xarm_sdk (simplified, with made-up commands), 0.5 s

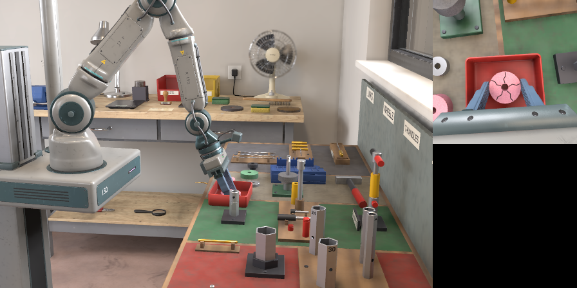R 483 98 22, 41 2 -91, 6 -100 0, 58. Base. Camera 755 -1314 522, -21 95 -24, 98 22 0
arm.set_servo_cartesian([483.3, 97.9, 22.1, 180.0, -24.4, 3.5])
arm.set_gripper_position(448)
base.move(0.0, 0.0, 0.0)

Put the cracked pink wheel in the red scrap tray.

arm.set_servo_cartesian([483.3, 97.7, 22.2, 180.0, -24.4, 3.4])
arm.set_gripper_position(564)
base.move(0.1, 0.0, 0.0)
